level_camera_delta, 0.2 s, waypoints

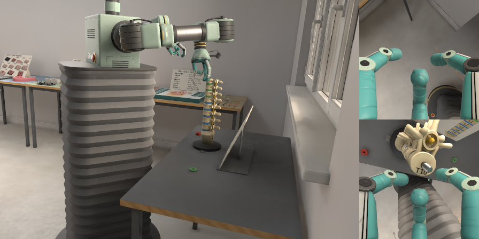R 120 175 1491, 11 97 -23, -48 -15 -87, 41, tips 0 -27 139, 32 19 147, 18 -10 95. L -1 88 1888, 44 80 40, 83 -19 -52, 43, tips 0 29 138, 34 -20 147, 18 11 95. Base. Camera 523, 1 25 97, 100 -5 0

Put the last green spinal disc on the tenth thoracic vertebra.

R452505489501513500501t500500500i500500500m500500500 L499500500500500500499t500500500i500500500m500500500 B500500500
